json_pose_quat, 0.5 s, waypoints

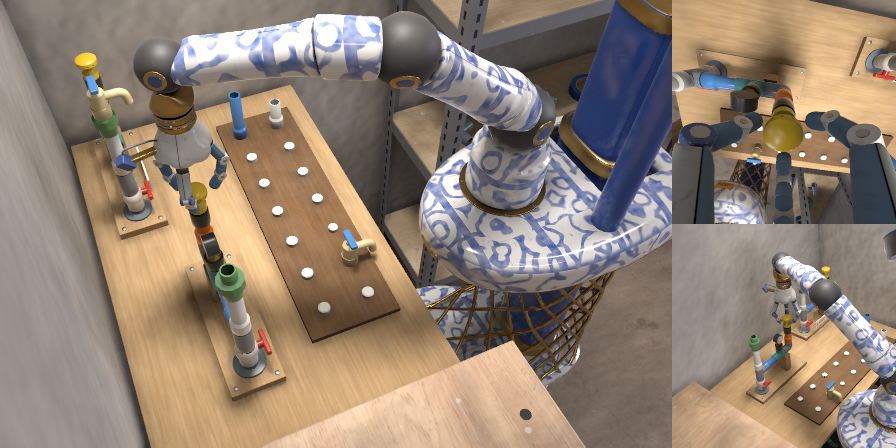R 602 -115 277, -1 1 -100, -35 -94 0, 51, tips 0 -34 146, 29 17 147, -29 17 147. Base. Camera 681 648 1091, -25 -58 -78, -91 40 0
{"arm": {"position": [0.602, -0.115, 0.277], "rotation": [0.003, -0.984, 0.179, 0.003], "gripper": 0.051, "thumb": [0.000, -0.034, 0.146], "index": [0.029, 0.017, 0.147], "middle": [-0.029, 0.017, 0.147]}, "base": [0.000, 0.000, 0.000]}

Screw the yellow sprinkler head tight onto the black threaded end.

{"arm": {"position": [0.604, -0.117, 0.277], "rotation": [0.006, -0.928, -0.373, 0.000], "middle": [-0.030, 0.016, 0.147]}}
